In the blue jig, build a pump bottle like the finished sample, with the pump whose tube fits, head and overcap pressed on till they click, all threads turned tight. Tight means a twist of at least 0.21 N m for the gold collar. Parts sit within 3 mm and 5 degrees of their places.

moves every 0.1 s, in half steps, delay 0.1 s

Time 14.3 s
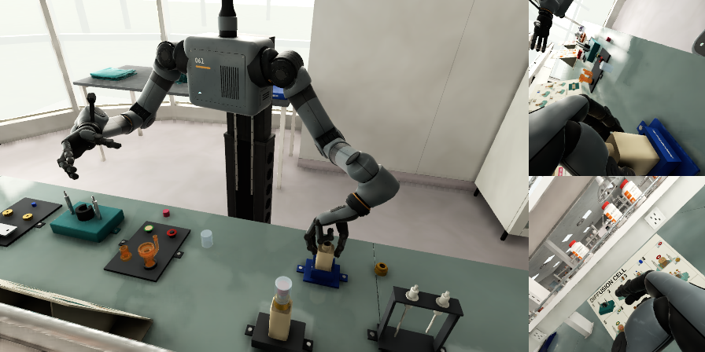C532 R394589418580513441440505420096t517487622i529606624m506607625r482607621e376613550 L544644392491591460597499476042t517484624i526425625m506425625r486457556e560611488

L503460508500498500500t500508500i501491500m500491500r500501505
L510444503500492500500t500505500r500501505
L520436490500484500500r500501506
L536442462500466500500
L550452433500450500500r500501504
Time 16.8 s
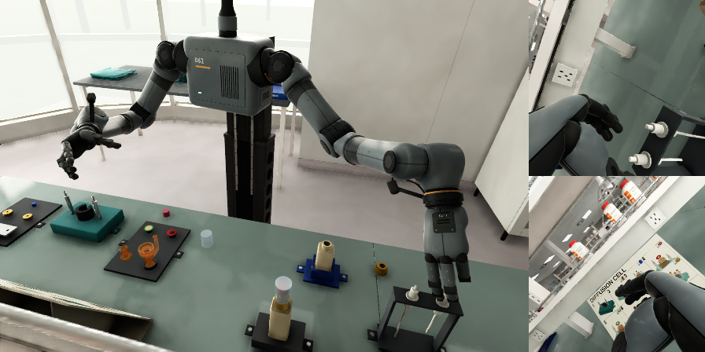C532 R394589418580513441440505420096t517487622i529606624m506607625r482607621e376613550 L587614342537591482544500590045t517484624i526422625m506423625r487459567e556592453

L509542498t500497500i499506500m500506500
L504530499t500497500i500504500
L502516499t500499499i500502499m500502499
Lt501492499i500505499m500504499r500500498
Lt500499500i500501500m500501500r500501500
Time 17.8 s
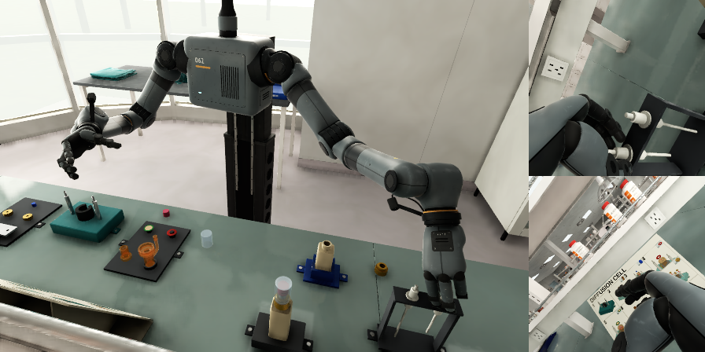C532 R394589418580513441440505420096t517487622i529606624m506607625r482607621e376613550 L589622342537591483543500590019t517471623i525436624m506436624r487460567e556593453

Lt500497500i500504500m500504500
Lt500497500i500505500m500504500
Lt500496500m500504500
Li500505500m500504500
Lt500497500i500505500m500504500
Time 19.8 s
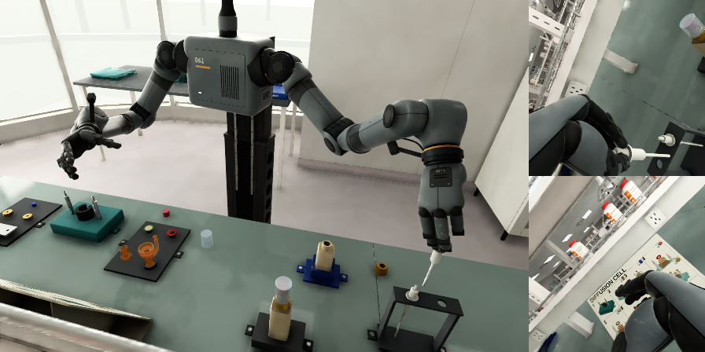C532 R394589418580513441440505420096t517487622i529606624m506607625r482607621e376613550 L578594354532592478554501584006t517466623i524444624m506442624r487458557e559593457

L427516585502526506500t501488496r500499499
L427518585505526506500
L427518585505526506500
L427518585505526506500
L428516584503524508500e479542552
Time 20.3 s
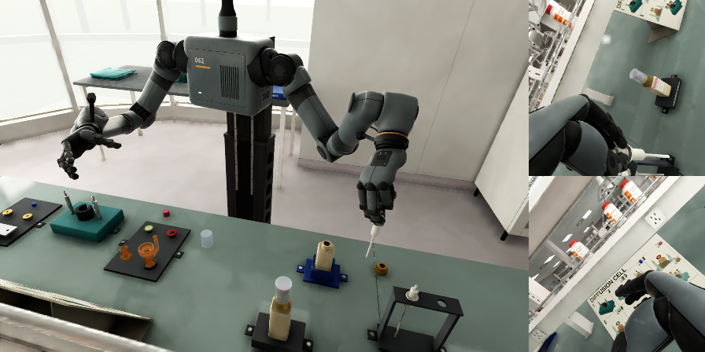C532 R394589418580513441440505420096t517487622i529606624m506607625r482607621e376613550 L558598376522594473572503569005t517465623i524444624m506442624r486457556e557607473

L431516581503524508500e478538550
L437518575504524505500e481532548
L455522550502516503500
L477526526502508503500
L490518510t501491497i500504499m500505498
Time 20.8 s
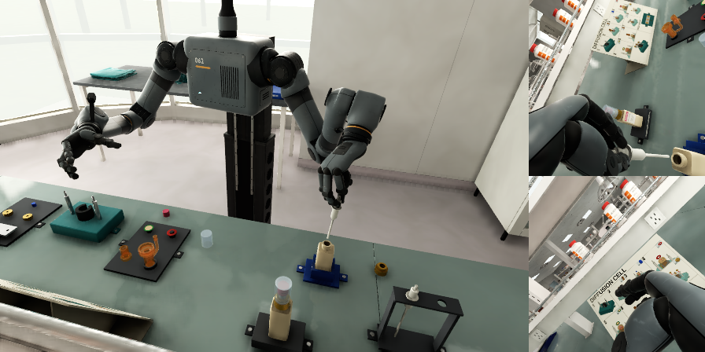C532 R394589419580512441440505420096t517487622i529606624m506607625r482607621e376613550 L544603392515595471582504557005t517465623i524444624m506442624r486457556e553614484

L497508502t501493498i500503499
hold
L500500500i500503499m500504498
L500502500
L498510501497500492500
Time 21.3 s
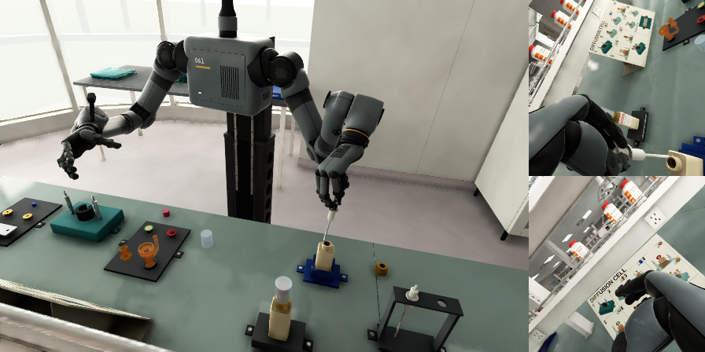C532 R394589418580513441440505420096t517487622i529606624m506607625r482607621e376613550 L543605392514595472583505556006t518466623i524444624m506442624r486457556e553615485

L494522502496500485500
L494548502496500488500
L498570501
L500574500
L502564499
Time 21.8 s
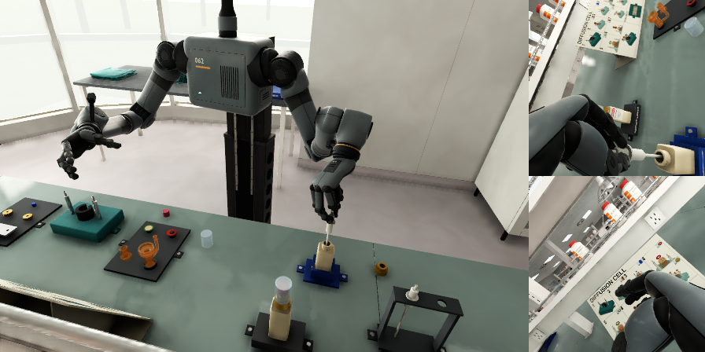C532 R394589419580513441440505420096t517487622i529606624m506607625r482607621e376613550 L543618392521593469583500556006t518466623i524444624m506442624r486457556e551617493

L500548500
L500536500
L500530500
L500530500
L500530500
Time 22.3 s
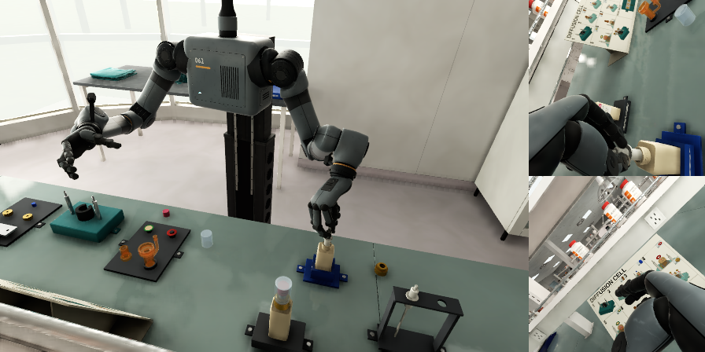C532 R394589419580513441440505420096t517487622i529606624m506607625r482607621e376613550 L543629392521593469583500556006t518466623i524444624m506442624r486457556e549619498

L500526500e489506509
L501516502e491504505
hold
hold
L500502500t500492497m500505498
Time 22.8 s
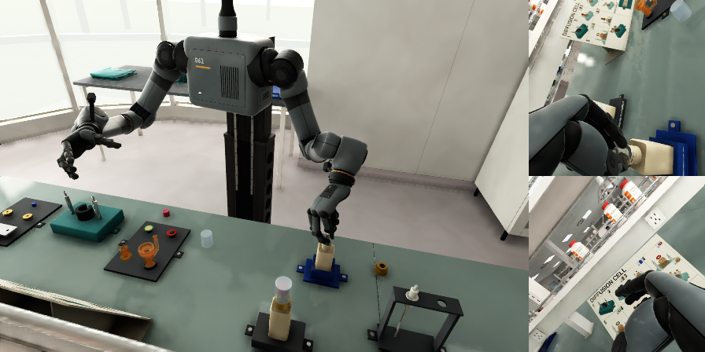C532 R394589419580513441440505420096t517487622i529606624m506607625r482607621e376613550 L543632392521593469583500556006t517466623i524444624m506442624r486457556e548619499

Lt500494498m500504498
L500500500t500498500i500501500m500501500
Lt500501500i500499500m500499500
Lt500501500i500498500m500498500
Lt500502500i500498500m500498500
Lt500502500i500497500m500498500
L500496500t500506500i501493500m500494500r500501502
L497480502t500511500i501487500m500489500r500501505
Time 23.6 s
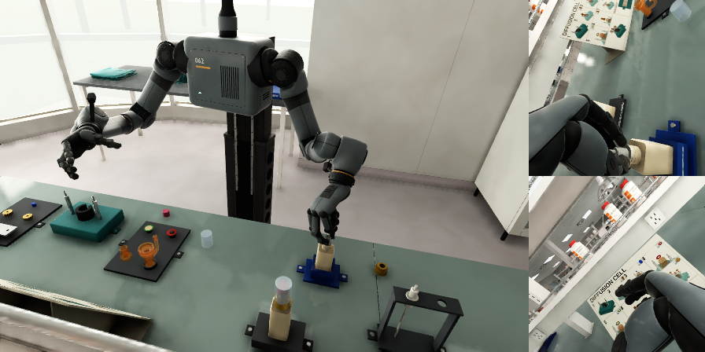C532 R394589418580513441440505420096t517487622i529606624m506607625r482607621e376613550 L543632392521593469583500556014t517469623i525440624m506438624r486458557e548619499

L496458505500498500500t500516500i502483500m500484500r500501505
L508438507504488502500t500516500i502483500m500483500r500501506
L524428504506478505500r500501505
L556448500507468509500r500501504
L587478498510462513500
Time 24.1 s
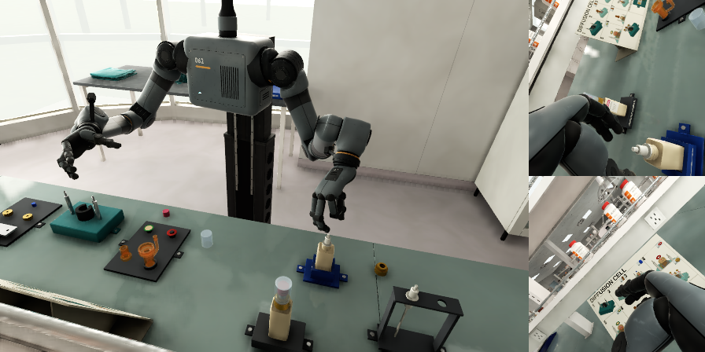C532 R394589419580513441440505420096t517487622i529606624m506607625r482607621e376613550 L548618393522595476573500568053t517488623i527419624m506418624r487460565e551618494

L603496499510458513500r500500501e506494482
L606500499510458513500r500500501e506494482
L601506500510458513500
L593512499509458511500
L577530498507458512500
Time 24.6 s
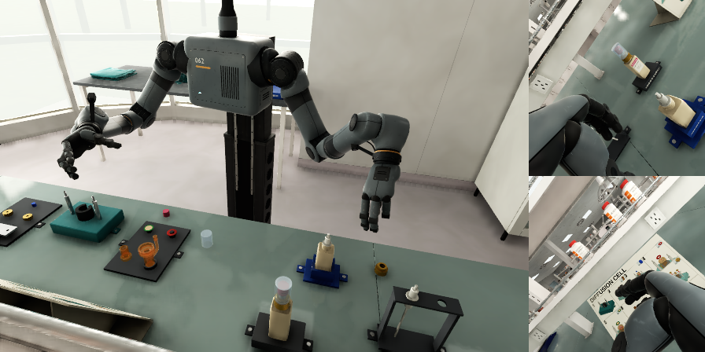C532 R394589418580513441440505420096t517487622i529606624m506607625r482607621e376613550 L575619394515599492542501591054t517489623i527419624m506418624r487460567e553615489

L560548499504458512500
L540572499503458513500
L524588499503460513500
L513594500503462513500
L507590499500468510500
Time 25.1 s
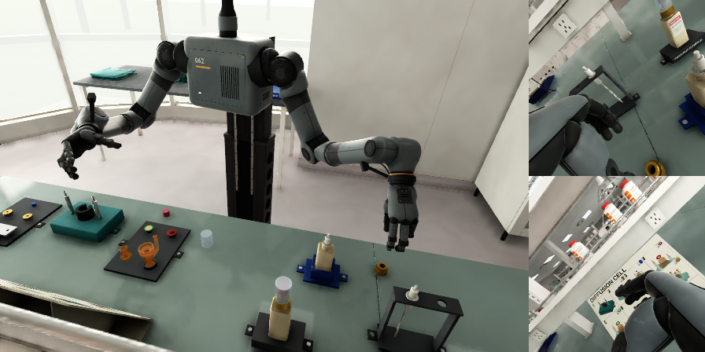C532 R394589418580513441440505420096t517487622i529606624m506607625r482607621e376613550 L586638394503600500505500600054t517489623i527419624m506418624r487460567e547619491

L502574499499480506500
L500552500
L498526501500498500500
hold
hold
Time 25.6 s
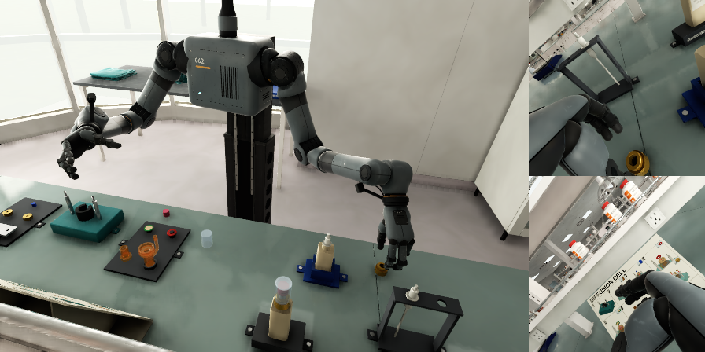C532 R394589418580513441440505420096t517487622i529606624m506607625r482607621e376613550 L586650394500600500495500600054t517489623i527419624m506418624r487460567e543621492

hold
L500514500502500499500t500498500i500501500
L500530500t500494500i500503500m500502500r500500499
L499544498t500497500r500500501
L497548500499500498500t500497500i500501500r500499500e484506502
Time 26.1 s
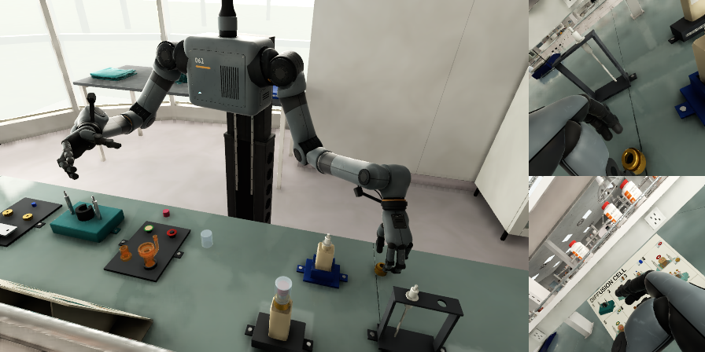C532 R394589418580513441440505420096t517487622i529606624m506607625r482607621e376613550 L586655394500600501495499600049t517485623i526421624m506419624r487460566e542621493

L498542501t500493499i500504500m500504499r500500498
L500530500t500499500i500501500m500501500r500500499
L500516500t500501500m500501500r500500501
Lt500504501i500498501
Lr500500501
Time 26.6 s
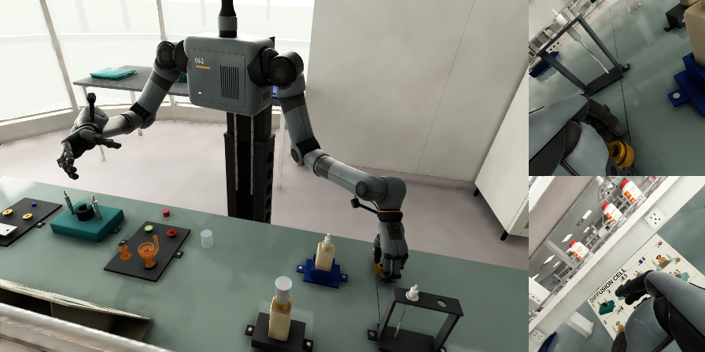C532 R394589418580513441440505420096t517487622i529606624m506607625r482607621e376613550 L586662394501600500495500600047t517485623i526422625m506421624r487459567e540622493

hold
Lt500497500i500503500m500502501
L501500502t500494500i499506500m500504501
L503500500501500502500m500505500
Lt500495500i499506500m500506500
L500500500t500496500i499507500m500506500
Lt500496500i499507500m500505500
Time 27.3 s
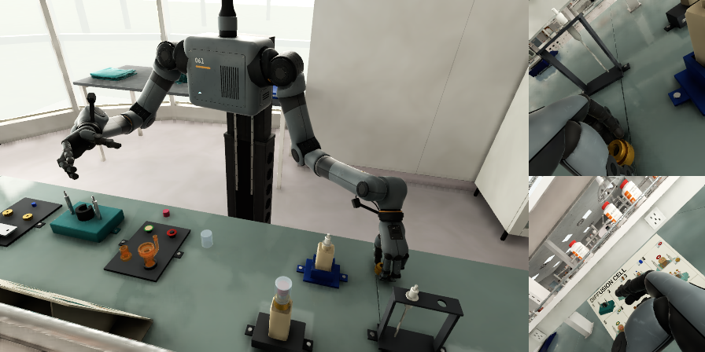C532 R394589418580513441440505420096t517487622i529606624m506607625r482607621e376613550 L586663394500600501495499600035t517479624i526428625m506427625r487460567e541622493

Lt500496500i499507500m500506500
Lt500500499i500502500m500506500
Lm500506500
Lt501493499i499507499m500503499
L500496500t502478495i499513496m500507496r500500497
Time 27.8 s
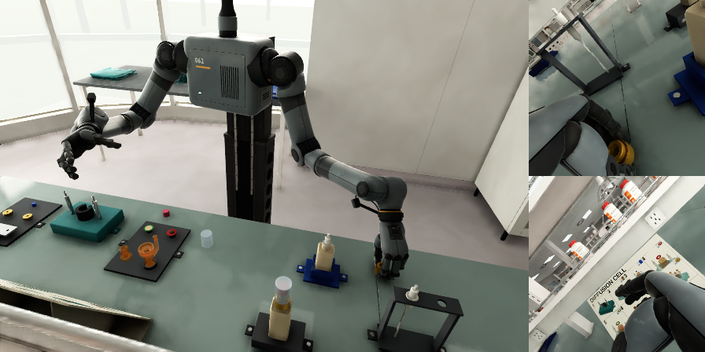C532 R394589418580513441440505420096t517487622i529606624m506607625r482607621e376613550 L586663394500600501495499600029t517479623i525433625m506435625r487460567e541622493

L500478500t502470492i499516495m500510495
L500458500500498500500r500500497
L493440501500484500500t504472491m500511495r500500497
L484430499500466500500t505472491i499515495m500512495r500500497
L468434497500450500500t505470490i499516495m500513495r500500497e474508502
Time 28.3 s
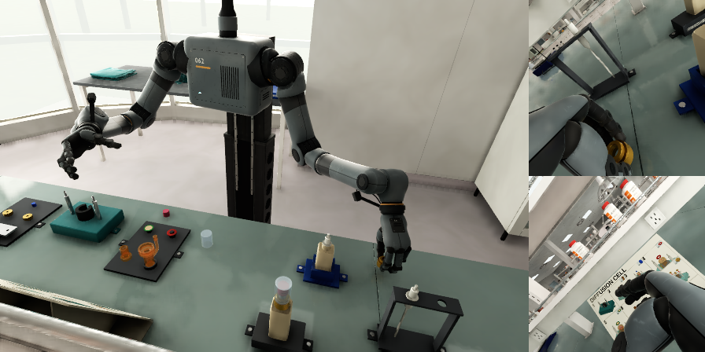C532 R394589418580513441440505420096t517487622i529606624m506607625r482607621e376613550 L585653394500600501487499599024t515476623i525436625m506434624r487460563e538622492

L451444495500442500500t505467488i499518494m500515494r500500497e487504513
L441454495500438500500t506464486i498520493m500516493e497502512
L438456495500438500500i498520492m500517493r500499497e502500499
L439458497500436500500e487500477
L438456495500436500500e483498462
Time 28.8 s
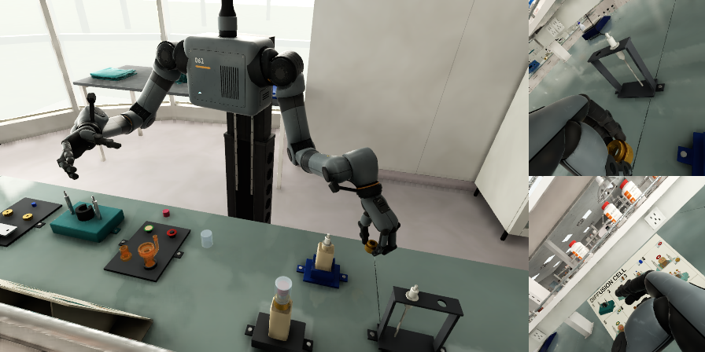C532 R394589419580513441440505420096t517487622i529606624m506607625r482607621e376613550 L571638393500600500437500578024t516475623i525435625m506434624r487459558e536623492

L437456494500438500500r500499499e474496447
L438456492503436500500e458494434
L437458494503436500500
L437458494503438500500
L441460495501440502500e429480428
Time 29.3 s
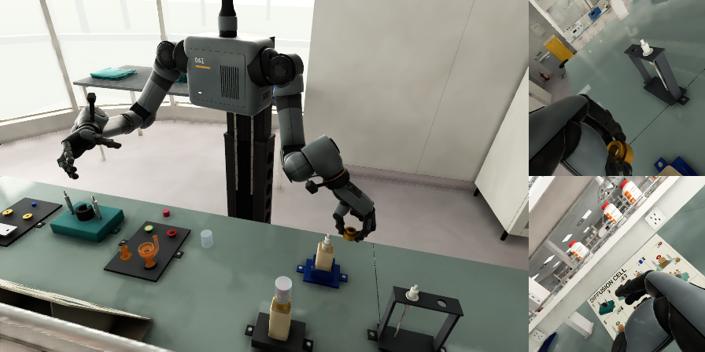C532 R394589418580513441440505420096t517487622i529606624m506607625r482607621e376613550 L554626392501600500404500528024t516475623i525436625m506434624r487458557e524621476

L445468495500444500500e394474435
L462492497503462500500e401478461
L476514498503482500500e446488489
L492516499
hold
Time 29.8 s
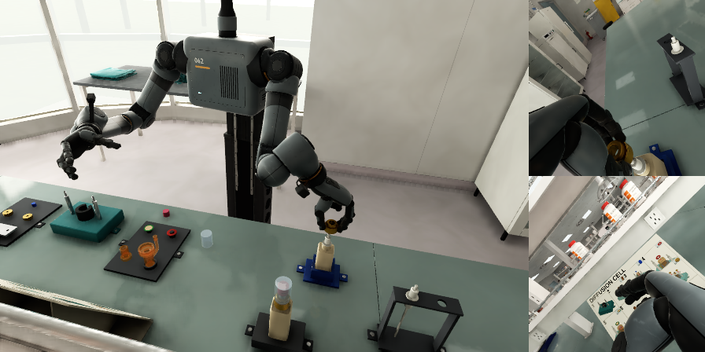C532 R393589418580513441440505420096t517487622i529606624m506607625r482607621e376613550 L544623391500600501400501493024t516475623i525436625m506434624r487458557e507617468

hold
hold
hold
hold
L498518501497500502500
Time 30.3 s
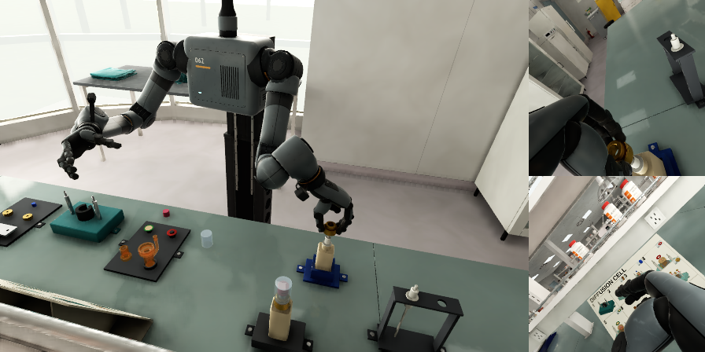C532 R394589418580513441440505420096t517487622i529606624m506607625r482607621e376613550 L544624391500600501400500494024t516475623i525436625m506434624r487458557e507617468

L498534501495500504500t507464486r500499499
L498540501497500502500
L499538498
L499536498503500498500
L499528498505504496500
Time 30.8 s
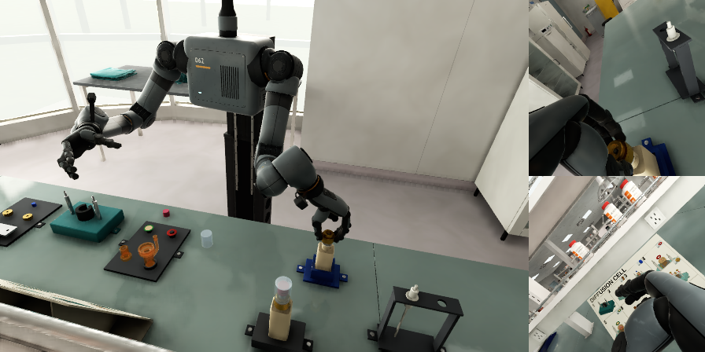C532 R394589418580513441440505420096t517487622i529606624m506607625r482607621e376613550 L543632391499600499400499494024t517476624i525436625m506435624r486457556e506618472

L500516500506520498500
L497508500503542500500
L497502500501568502500
L498502501500586503500e556526565
L498502501498596501500e611522574
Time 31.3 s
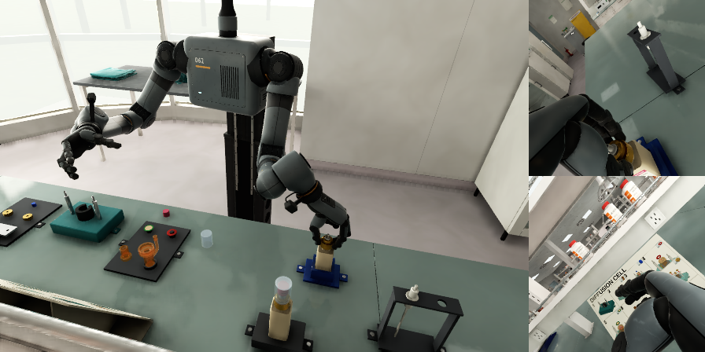C532 R394589419580513441440505420096t517487622i529606624m506607625r482607621e376613550 L543635390501600502405500531024t518476624i525435625m506435624r486457556e513623482

L497502502498600501500e648506573
L495504504502600503500e630492563
L495504504502600503500e602484550
L495504504501598504500e593476542
L495504504501598504500
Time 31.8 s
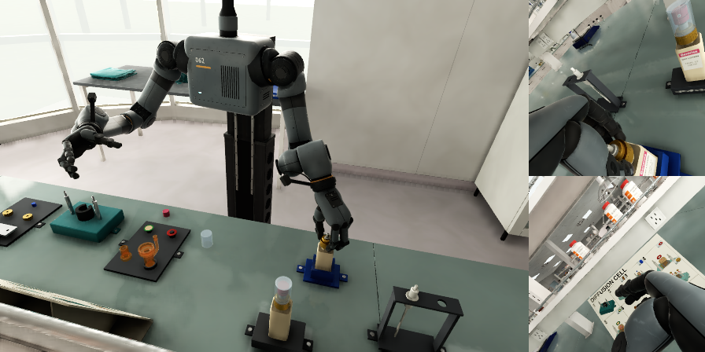C532 R394589419580513441440505420096t517487622i529606624m506607625r482607621e376613550 L543635391501600502466499594024t518476624i525435625m506435624r486457556e544621496

L497504502500600503500
L500504503500598503500
L501506504502598503500
L500506503502598503500e553460464
L501506502502598503500
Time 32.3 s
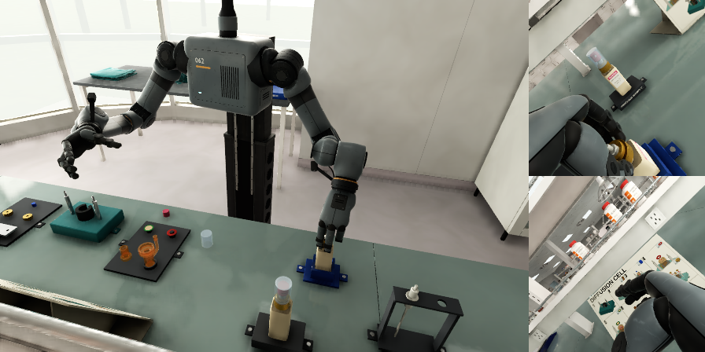C532 R394589419580512441440505420096t517487622i529606624m506607625r482607621e376613550 L543635391501600502553498585024t518476624i525436625m506435624r486457556e563610494

L501506502502600503500
L504506502501600504500e519460430
L504506502501598504500
L501506502501598502500
L498506501501598502500t504464486m500515494e517430418
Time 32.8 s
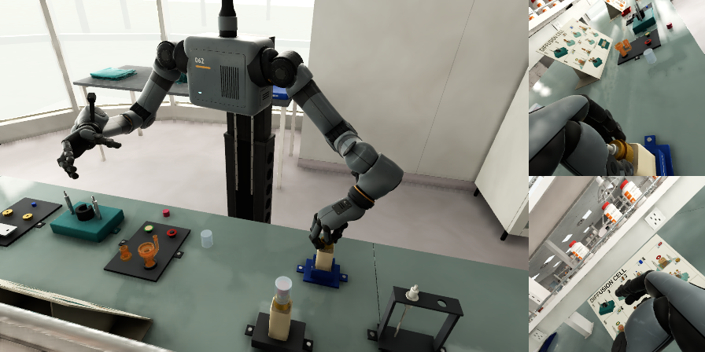C532 R394589419580513441440505420096t517487622i529606624m506607625r482607621e376613550 L543635392501600501599499511024t518476624i525436625m506435624r486457556e568599475

L498506501502600503500e525404418
L503506500504598502500e515398418
L503506500502598503500e494412421
L503506500502598503500e480424429
L502506499501598502500e473436440
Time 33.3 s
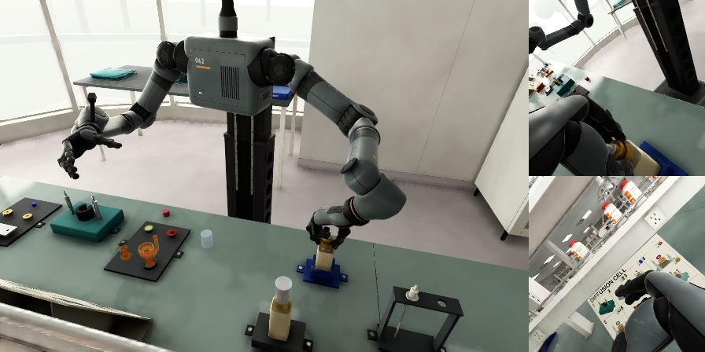C532 R394589419580513441440505420096t517487622i529606624m506607625r482607621e376613550 L543635391500600501569501428024t518476624i525436625m506435624r486457556e569575454

L503506500501594502500e473446450
L503506500501578502500e480458465
L500506500501556502500e486472475
L500506500503530500500
L500506500503512500500
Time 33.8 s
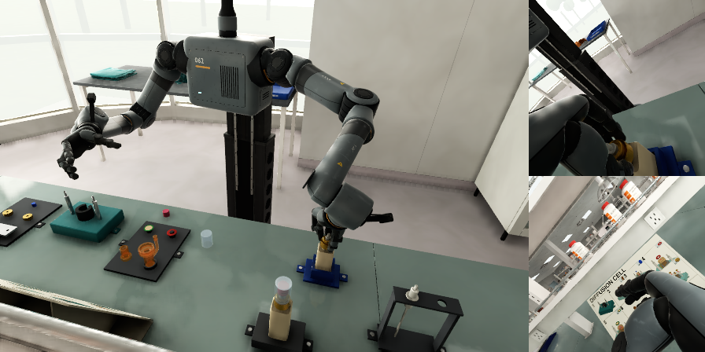C532 R394589419580512441440505420096t517487622i529606624m506607625r482607621e376613550 L544635391501600501509501400024t518476624i525436625m506435624r486457556e565565446

hold
hold
Lt503464486
L498506501e498482494
Le497468492
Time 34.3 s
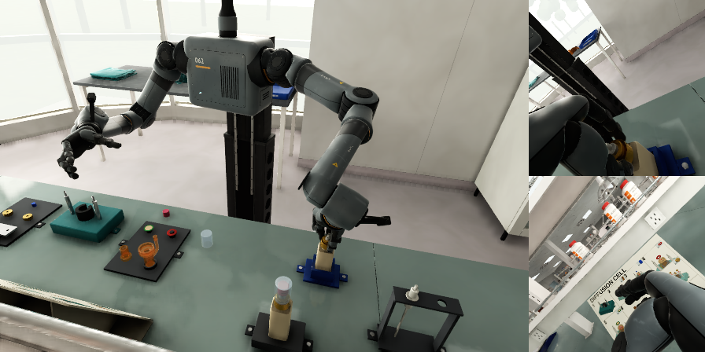C532 R394589419580513441440505420096t517487622i529606624m506607625r482607621e376613550 L544635391501600501506501400024t517476624i525436625m506435624r486457556e565564446

Le494466489
L498506501e492470486
Le493470491
Le490468490
Le489470489
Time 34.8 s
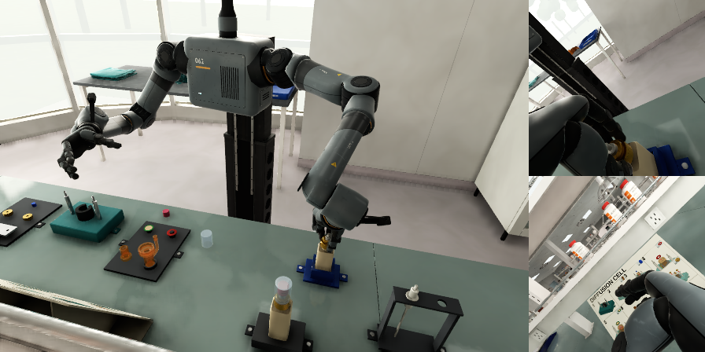C532 R394589419580513441440505420096t517487622i529606624m506607625r482607621e376612550 L544635391501600501506501400024t516476623i525436625m506435624r486457556e563554443

Le489474489
L500506503t503469489i499517494m500513494e489478489
Lt501486497i499507498m500506498e491484492
L500504500t500501500i500499500m500499500
Li500499500
